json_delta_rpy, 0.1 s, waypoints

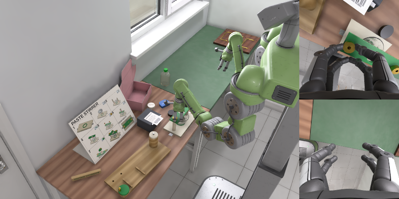R 386 -501 269, 24 -24 -94, 27 -91 30, 66, tips 19 -41 147, 18 41 147, -18 41 147, -18 -41 146. L 447 -8 126, -1 0 -100, 44 -90 0, 21, tips 19 18 146, 18 -19 146, -18 -5 141, -18 5 141. Base. Camera -28 1017 1275, 41 -62 -67, -83 -56 0

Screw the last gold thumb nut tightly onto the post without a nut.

{"right": {"position": {"x": -0.1, "y": -0.3, "z": 0.0}, "rotation": {"roll": 0.0, "pitch": -0.2, "yaw": 0.1}, "grip": 0.52, "thumb": {"thumb_x": 0.0, "thumb_y": -0.1, "thumb_z": 0.0}, "index": {"index_x": 0.0, "index_y": 0.2, "index_z": 0.0}, "middle": {"middle_x": 0.0, "middle_y": 1.3, "middle_z": 0.0}, "ring": {"ring_x": 0.0, "ring_y": -0.3, "ring_z": 0.0}}, "left": {"position": {"x": -1.8, "y": 9.8, "z": 0.5}, "rotation": {"roll": 0.2, "pitch": -0.1, "yaw": -31.3}, "grip": 0.05, "thumb": {"thumb_x": -0.6, "thumb_y": -30.9, "thumb_z": -16.8}, "index": {"index_x": 0.0, "index_y": 43.5, "index_z": -27.9}, "middle": {"middle_x": 0.0, "middle_y": 28.7, "middle_z": -19.8}, "ring": {"ring_x": 0.0, "ring_y": -28.8, "ring_z": -20.3}}, "base": {"forward": -0.1, "left": -0.4, "turn_left": 0.0}}
